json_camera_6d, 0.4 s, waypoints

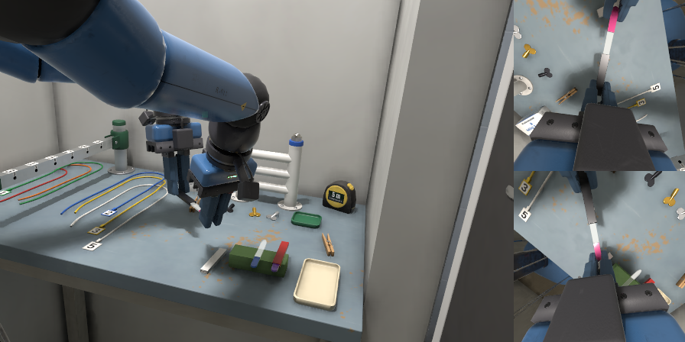R -79 78 650, -26 79 56, 80 -14 58, 9. L -152 31 739, 4 98 19, -79 14 -59, 13. Camera 359, 7 -95 -32
{"right": {"position": [-0.079, 0.078, 0.650], "rotation": [-0.540, -0.597, 0.594, 0.800, -0.144, 0.583], "gripper": 0.009}, "left": {"position": [-0.152, 0.031, 0.739], "rotation": [0.608, 0.128, -0.783, -0.793, 0.143, -0.592], "gripper": 0.013}}

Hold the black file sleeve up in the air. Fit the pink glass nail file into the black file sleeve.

{"right": {"position": [-0.099, 0.068, 0.675], "rotation": [-0.539, -0.597, 0.594, 0.800, -0.142, 0.582], "gripper": 0.000}, "left": {"position": [-0.152, 0.031, 0.739], "rotation": [0.608, 0.128, -0.783, -0.793, 0.143, -0.592], "gripper": 0.000}}
